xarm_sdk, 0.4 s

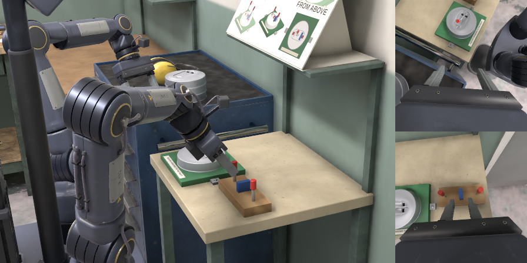R 390 -83 96, 58 1 -82, 1 -100 0, 32. L 302 334 149, 19 -46 -87, -92 -39 0, 80. Base. Camera -62 -1206 684, 30 88 -38, 94 -33 -4
right.set_servo_cartesian([390.4, -82.9, 96.2, -179.9, -35.1, 0.4])
right.set_gripper_position(248)
left.set_servo_cartesian([302.3, 333.9, 148.6, -179.9, -29.9, -67.3])
left.set_gripper_position(617)
base.move(0.0, 0.0, 0.0)

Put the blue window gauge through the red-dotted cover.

right.set_servo_cartesian([390.3, -82.5, 96.2, -180.0, -35.1, 0.4])
left.set_servo_cartesian([299.6, 335.8, 149.9, -180.1, -30.1, -66.0])
base.move(-0.1, -0.2, 0.0)
